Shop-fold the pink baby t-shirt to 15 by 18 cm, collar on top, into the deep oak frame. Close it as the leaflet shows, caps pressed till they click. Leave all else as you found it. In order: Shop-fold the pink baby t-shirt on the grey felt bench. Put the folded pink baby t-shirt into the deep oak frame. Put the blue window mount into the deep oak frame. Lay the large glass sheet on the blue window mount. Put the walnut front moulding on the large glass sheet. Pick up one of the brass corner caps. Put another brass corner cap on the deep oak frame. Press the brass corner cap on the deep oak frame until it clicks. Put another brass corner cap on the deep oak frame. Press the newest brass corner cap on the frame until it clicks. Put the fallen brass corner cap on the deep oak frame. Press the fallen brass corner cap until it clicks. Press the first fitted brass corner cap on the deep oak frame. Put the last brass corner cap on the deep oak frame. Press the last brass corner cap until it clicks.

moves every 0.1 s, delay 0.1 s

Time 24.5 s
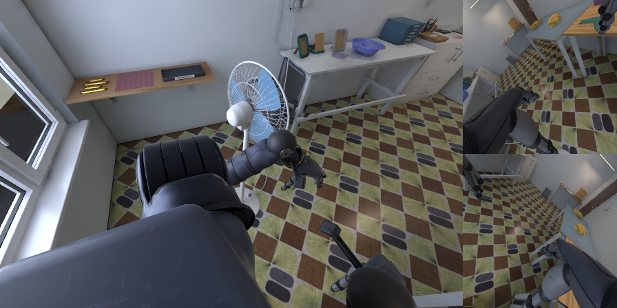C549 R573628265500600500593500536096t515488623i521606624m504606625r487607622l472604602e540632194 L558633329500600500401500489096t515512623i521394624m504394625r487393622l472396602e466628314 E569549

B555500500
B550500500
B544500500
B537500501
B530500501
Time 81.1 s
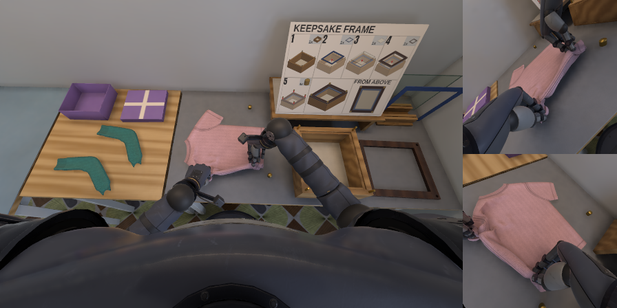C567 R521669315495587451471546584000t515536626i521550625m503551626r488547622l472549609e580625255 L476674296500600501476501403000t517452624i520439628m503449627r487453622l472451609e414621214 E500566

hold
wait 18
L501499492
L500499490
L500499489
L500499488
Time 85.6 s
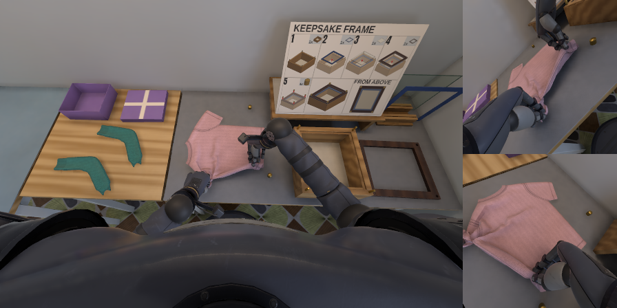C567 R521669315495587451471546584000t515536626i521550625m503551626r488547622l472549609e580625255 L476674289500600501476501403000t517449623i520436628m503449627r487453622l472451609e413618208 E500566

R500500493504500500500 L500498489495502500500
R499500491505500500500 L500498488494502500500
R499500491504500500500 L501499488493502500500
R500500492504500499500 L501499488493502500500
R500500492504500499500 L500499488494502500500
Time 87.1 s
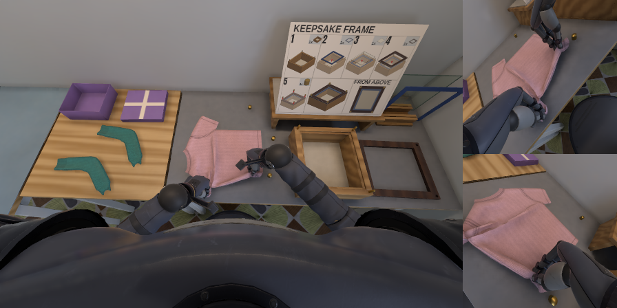C567 R521671306497595470472528592000t515536626i521550626m503551626r488547622l472549609e585625240 L475674281500597475468476408000t517448623i520436629m503449627r487453622l472451609e407618216 E500566

R500501492505500500500 L500500487493502500500
R500501492504500500500 L500500487493503500500
R499500492504500500500 L500501487492503500500
R499500492504500499500 L500501488493502500500
L500501489495501500500
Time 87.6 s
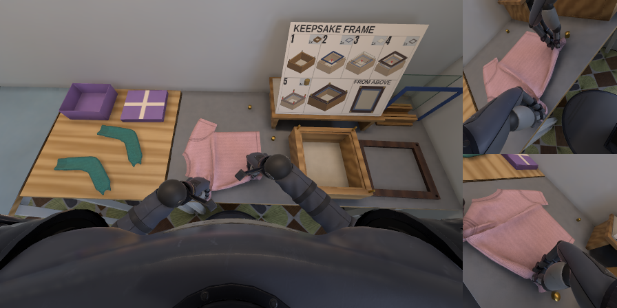C567 R520672303497598478472520594000t515536626i521550626m503551626r488547622l472549609e587625235 L475673278499594466464468412000t517448623i519436629m503449627r487453622l472451609e406619219 E500566

R500499497501500500500
hold
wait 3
R500499498
R500499497
hold
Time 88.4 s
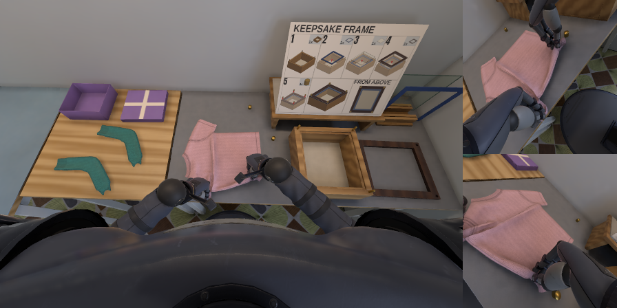C567 R520672302498598479472519594000t515536626i521550626m503551626r488547622l472549609e587625233 L475673278499594465464467413000t517448623i519436629m503449627r487453622l472451609e406619219 E500566

hold
hold
R500500496 L499501489
R500500493 L498501486
R499499492 L497502484
R499499492 L496502484
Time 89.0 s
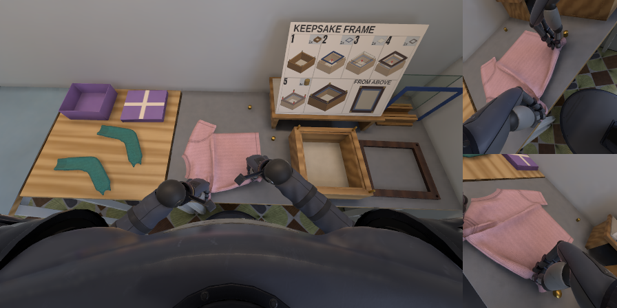C567 R520672300498598479472519594000t515536626i521550626m503551626r488547622l472549609e587624232 L474673276499593464464467413000t517448623i519436629m503449627r487453622l472451609e406618218 E500566

R499500492 L496502484
R500500492 L496502484
R500499492 L496502484
R499499492 L496501485
L497501488
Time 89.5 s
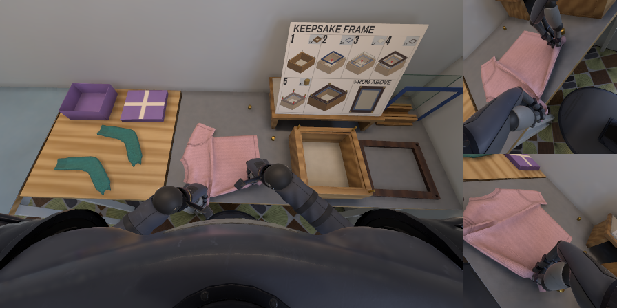C567 R520672297498598479472519594000t515536626i521550626m503551626r488547622l472549609e588624229 L473674272500593465464467413000t517448623i520436629m503449627r487453622l472451609e403616215 E500566

Lt502474486
hold
hold
R500500497 L498501489
R500500495 L497501488
R500499494 L496501487
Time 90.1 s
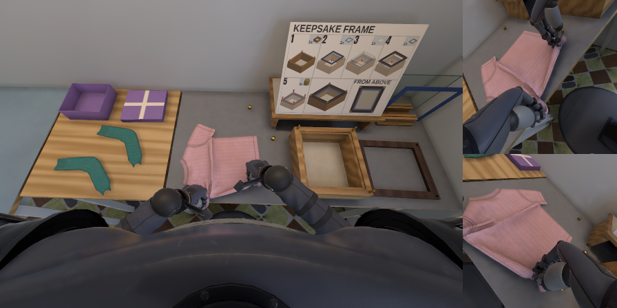C567 R520672296498598479472519594000t515536626i521550626m503551626r488547622l472549609e588624228 L472674271500594465464467413000t517448623i520435629m503449627r487453622l472451609e402615214 E500566

R499499494 L496502486
R499499494 L496501486
R499499494 L496501485
R500499495 L497501487
R500499495 L497501487
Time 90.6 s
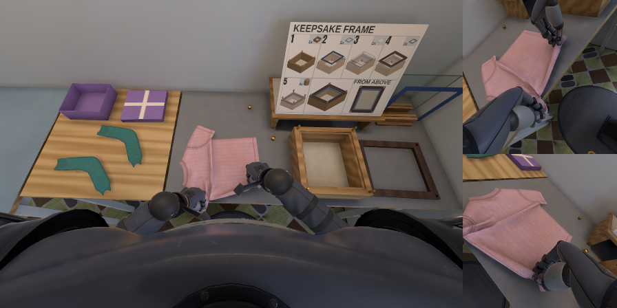C567 R520672294498598479472519594000t515536626i521550626m503551626r488547622l472549609e588623227 L471674269500594465464467413000t517447623i520434629m503449627r487453622l472451609e401614212 E500566

Li499534488
hold
hold
Lt503481489i496528489
hold
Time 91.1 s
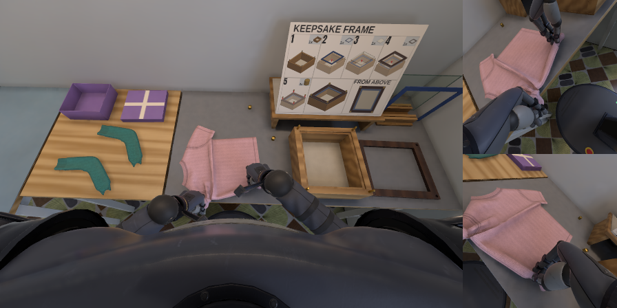C566 R520672293498598480472519594000t515536626i521550626m503551626r488547622l472549609e589623227 L471674266499593463463465414000t515441620i524441628m505458622r487453622l472451609e401613212 E500566

L500500501
L500500500
Lt501515504i498508498m499491504r500496500l500496500
hold
hold
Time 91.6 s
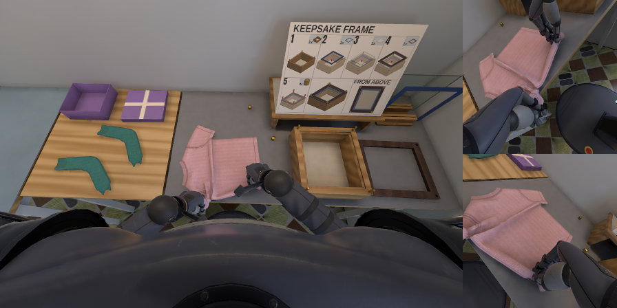C566 R520672293498598480472519594000t515536626i521550626m503551626r488547622l472549609e588623227 L471674266499593463463465414000t514442621i523441628m505459621r487452622l473450609e400612211 E500566

Lt500511502i499508498m499490504r500499500
Lt499509501m499491504
hold
Lt499506501i499507498
hold
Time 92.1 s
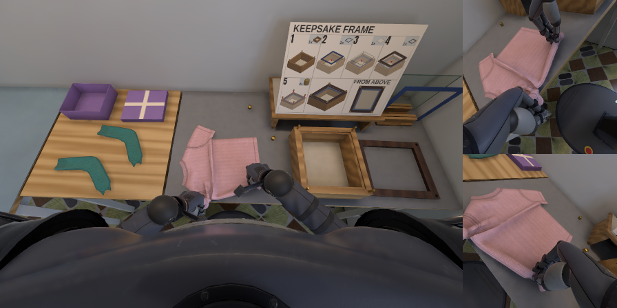C566 R520672293498598480472519594000t515536626i521550626m503551626r488547622l472549609e588623227 L471674266499593463463465414000t516449620i523443627m505460620r487449622l472447609e400613211 E500566

R500500501 L500500501i500506498 B499500500
R500500503 L500500503t498506502m498491506 B497500500
R500500506 L500500506i499505499 B495500500
R500500507 L500500507t498506501i499504499 B493500500
R500500509 L500500509 B490500500
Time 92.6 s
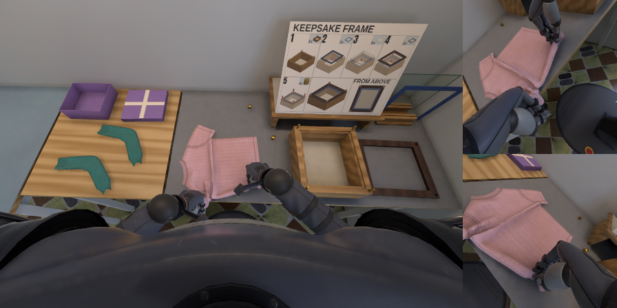C567 R520672294498598479472519594000t515536626i521550626m503551626r488547622l472549609e588624228 L471674267499593463464465414000t516449620i524445627m505459620r487449622l472447609e401613212 E500566

R500500511 L500499511t498506501 B489500500
R500499512 L499499512i499503499 B488500500
R500500514 L499500514t497506501 B486500500
R500500516 L500500515i500502499 B485500500
R500500515 L500500515 B484500500
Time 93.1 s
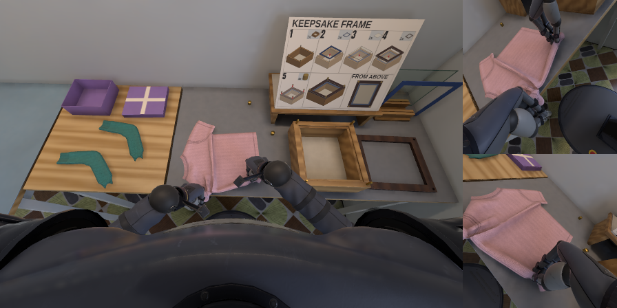C567 R520672301498598479472519594000t515536626i521550626m503551626r488547622l472549609e587625232 L470674273499593463463465414000t516451619i523446627m504458621r487449622l472447609e402615217 E500566

R500499515 L500500516 B484500500
R500500516 L500500516 B484500500
R500500516 L500500516 B485500501
R500500515 L500500516t498503502i499503499m499497502r500502500l500501500 B485500501
R500499515 L500500515t500489499i498509498m500503500r500504500l500504500 B485500500
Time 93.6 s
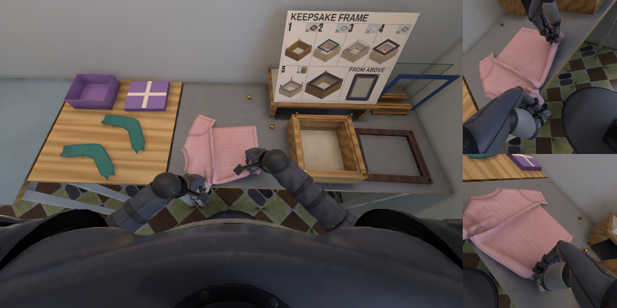C566 R520672309498598479472519594000t515536626i521550626m503551626r488547622l472549609e584626239 L471674282499593463463465414000t515453619i524446626m503453624r487449622l472447609e404618224 E500566

R500500513 L500499512t502478493i497515494m501506497 B486500500
R500500512 L500499511t503473489i496518492m501508496 B488500500
R500500510 L500500510 B490500500
R500500509 L500500510t504481491 B492500500
R500500507 L500500507t502509502i501501500m501497500r500496500l500496500 B494500500
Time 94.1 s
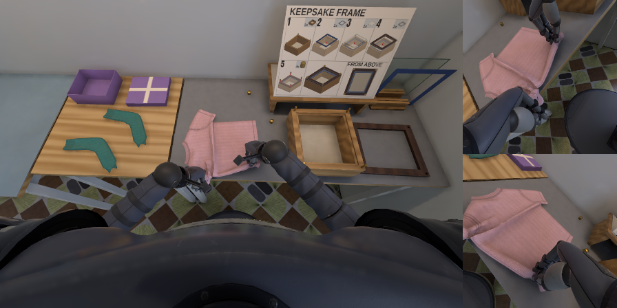C566 R520672316498598480472519594000t515536626i521550626m503551626r488547622l472549609e583626245 L470674289499593463463465414000t512442619i520451625m503455624r487453622l472451609e405620229 E500566

R500500504 L500500504t502514503i503499501m501496501 B495500500
R500500502 L500500502t501515503i503499501m501496501
Lt499511502i501500500m500497501
Lt500499501i500504498m500501500r500504500l500504500
R500500501 Lt501488497i498510496m500504499
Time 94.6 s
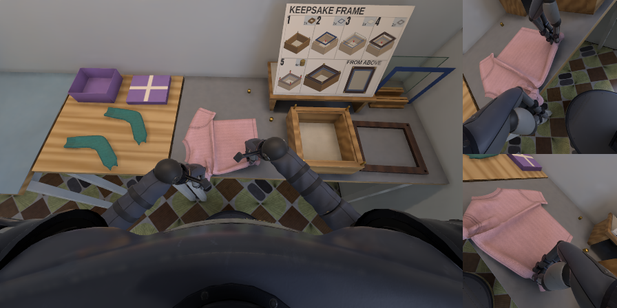C566 R520672318498598480472519594000t515536626i521550626m503551626r488547622l472549609e582626246 L471674291499593463464465414000t514445617i523450626m504454624r487449622l472447609e406620231 E500566

Lt503480492i497514494m501506498
Lt501496497i498506497m501499499r500497500l501497500
Lt500513504i501499500m501495501
Lt501515505
Lt500508505i501500500m500500501r500503500l500502500
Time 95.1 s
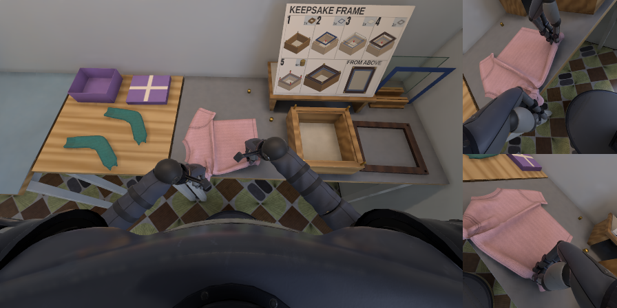C566 R520672318498598480472519594000t515536626i521550626m503551626r488547622l472549609e582626246 L471674291499593463464465414000t514443618i522451625m503454624r487450622l473448609e406620230 E500566

Lt501495500i499506498m500503500l500504500
Lt502484494i498512495m501506498
Lt503481490i496515493m501507496
Lt503481490i495513494
Lt500515506i497495501m500496501r500498500l500499500
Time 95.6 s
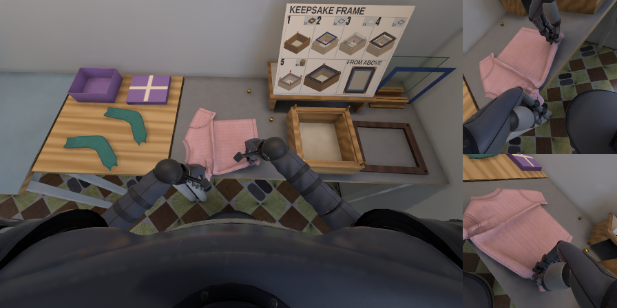C566 R520672318498598480472519594000t515536626i521550626m503551626r488547622l472549609e582626246 L471674291499593463464465414000t514440619i525454624m503455624r487453622l473451609e406620230 E500566

Lt501519507m500493502r500496500l500496500
Li504496500
Lt500519507i502497499
Lt499517506i502497499m499491503
Lt499516506m498492503
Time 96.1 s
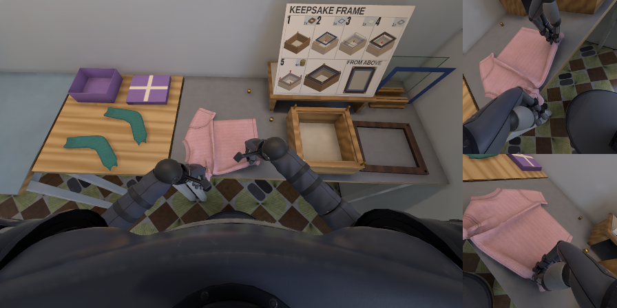C566 R520672318498598480472519594000t515536626i521550626m503551626r488547622l472549609e582626246 L471674291499593463464465414000t514439619i522453623m504458621r487450622l473448609e406620230 E500566

Lt498516505i502496500m498492503
Lt498516506e496498504
Le487494513
Lt497515505i502496502e481490519
Lt497514506e481489522
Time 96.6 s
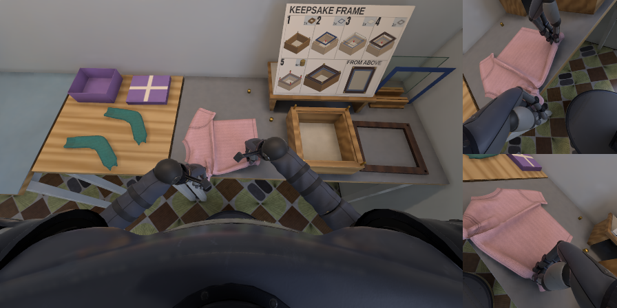C566 R520672318498598480472519594000t515536626i521550626m503551626r488547622l472549609e582626246 L471674291499593463463465414000t514441619i523453620m504455621r487449622l473447609e403619233 E500566

Lt497515505i502498501e483489520
L500499499502500499500t496521507i503493502m498488504r500493501l498493501
L500498497505499499500t495533507i503479503m498475504r500483501l498484502
L501498495508498498500t495542507i503471503m498469503r498473501l500475500
L501497495511498498500t498533503i501478501m500475501r500482500l501479499
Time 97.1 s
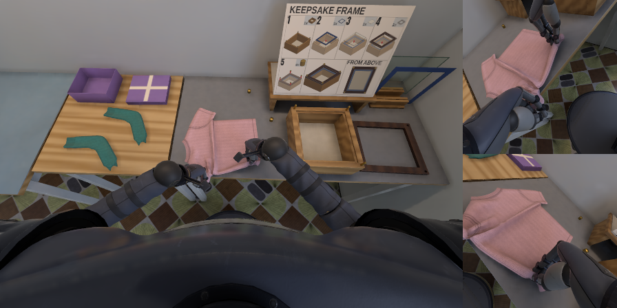C567 R520672318498598479472519594000t515536626i521550626m503551626r488547622l472549609e582626246 L470674290500594466464468412000t513452624i526446622m502445624r487442623l471440610e396615238 E500566

L500497495513498498500t501518499i499485500m502487499r501492499
L500497495514498497500t502507498r501495498l501494499
L500497494514497497500t502503498i498497501m501498500e495492476
L501497493514497497500i497500501m500500501
L501497493514498498500i497501501m500500501
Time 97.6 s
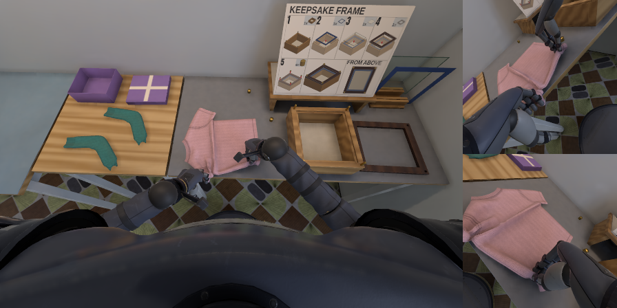C566 R520672318498598479472519594000t515536626i521550626m503551626r488547622l472549609e582626246 L471672289505599489467491406052t512486626i526420624m503420624r487422621l472419609e394612226 E500566

L500497494514498498500t501500499i497500500
L500498496515497497500t501500500i498500500
L501500498515497497500t501500500
L501501499514498497500t501500500m501501500
L501501500514498498500t502499500i499501501
